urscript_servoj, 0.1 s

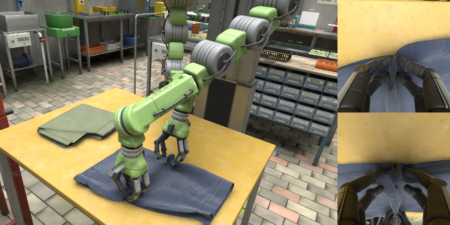R joints -40 -10 22 89 134 107 95, 430 25 30, 31 -1 -95, 0 100 -1, 40, tips 19 -28 146, 18 28 147, -18 28 146, -18 -28 146. L joints -17 56 0 16 155 85 -97, 630 25 19, 0 0 -100, -1 -100 0, 3, tips 18 11 145, 18 -9 146, -18 -11 144, -18 8 145. Torso joints 777. Base. Camera 1070 405 593, -76 -47 -45, -56 83 7
servoj([-0.6946, -0.1661, 0.3913, 1.5528, 2.3412, 1.8594, 1.6591]) # right
rq_move(174) # right
set_thumb([0.019, -0.028, 0.146]) # right
set_index([0.018, 0.028, 0.147]) # right
set_middle([-0.018, 0.028, 0.146]) # right
set_ring([-0.018, -0.028, 0.146]) # right
servoj([-0.3054, 0.9690, 0.0007, 0.2767, 2.7121, 1.4771, -1.7004]) # left
rq_move(248) # left
set_thumb([0.018, 0.011, 0.145]) # left
set_index([0.018, -0.009, 0.146]) # left
set_middle([-0.018, -0.011, 0.144]) # left
set_ring([-0.018, 0.008, 0.145]) # left
set_torso([0.777])
set_base([0.000, 0.000, 0.0000])

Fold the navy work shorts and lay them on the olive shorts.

servoj([-0.6933, -0.1642, 0.3908, 1.5509, 2.3415, 1.8582, 1.6590]) # right
set_index([0.018, 0.028, 0.146]) # right
servoj([-0.3050, 0.9885, -0.0353, 0.2783, 2.7175, 1.4608, -1.6945]) # left
rq_move(255) # left
set_thumb([0.018, -0.017, 0.129]) # left
set_index([0.018, 0.032, 0.116]) # left
set_middle([-0.018, 0.025, 0.120]) # left
set_ring([-0.018, -0.030, 0.118]) # left
set_base([0.000, 0.000, 0.0001])
